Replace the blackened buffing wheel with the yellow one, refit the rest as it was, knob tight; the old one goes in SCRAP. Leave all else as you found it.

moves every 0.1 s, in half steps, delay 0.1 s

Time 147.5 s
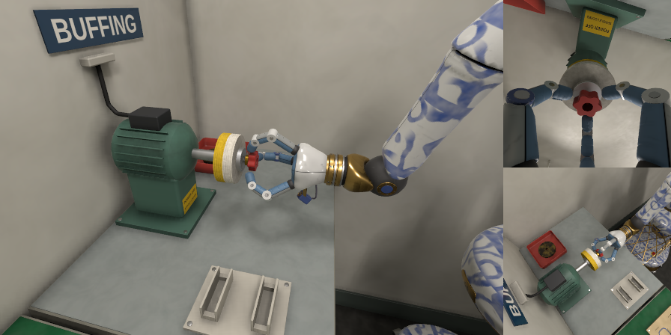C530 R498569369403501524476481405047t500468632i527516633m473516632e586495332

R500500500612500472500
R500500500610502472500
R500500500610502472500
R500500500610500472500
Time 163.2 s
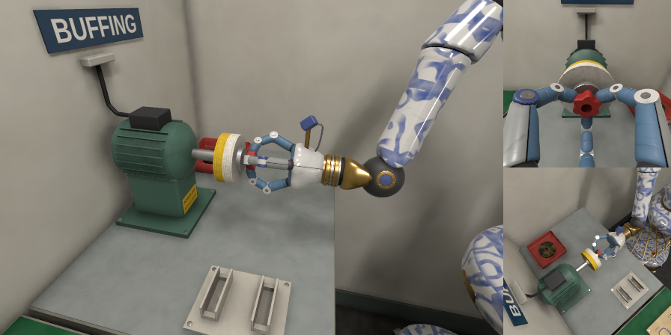C530 R497568369403500526521558578031t500476631i520511631m479511632e597499372

R502500500386500530500
R502500498388500530500
R502500498386500532500
R502498500410500526500
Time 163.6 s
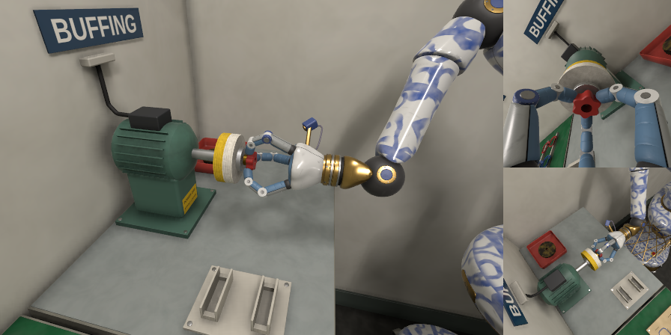C530 R497569369403501526504599511031t500476631i520511631m479511632e602508385

R502498500454500514500
hold
hold
Rt500514492i482490487m519488487
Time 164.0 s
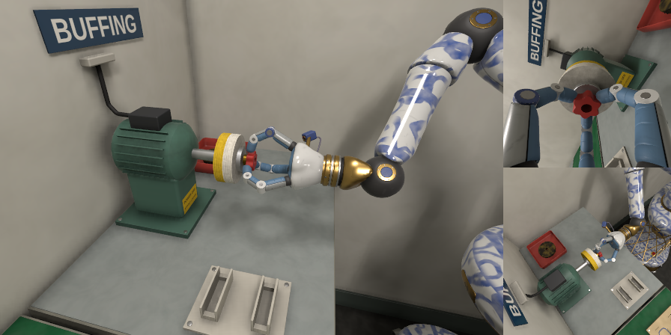C530 R497569369403500526495598480031t500476631i520512631m479511632e605516393

Rt500505498i493496497m507495497
Rt500499500i500500501m501500500
Rt500499500i501500500m499500500
Rt500498499i501500499m499500499
Rt500498499i501500499m499500499
Rt500494500i505503499m496502499
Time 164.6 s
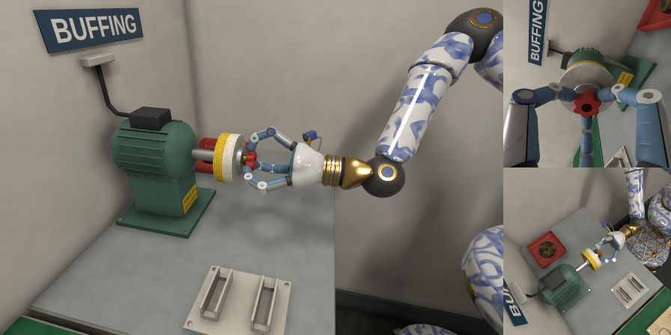C530 R497569369403500526495598480037t500473632i522513632m477513633e605515393

R500498500i506503500m495503500
Rt500497501
Rm498502501
R500500500508498498500i501500501
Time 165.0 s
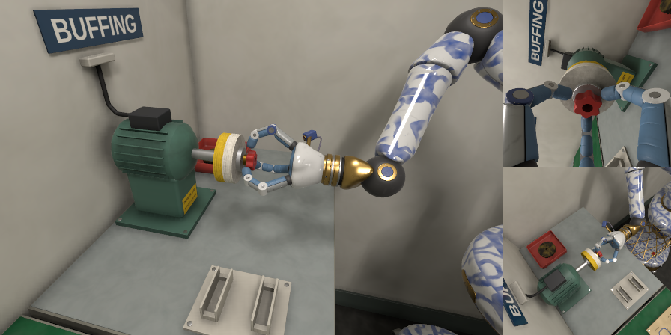C530 R497568369403500526495598480047t500468632i527516632m472515632e605515393

R500500500544498488500m501500500
R502500498586500476500
R502500498606500472500
R500500500612500470500
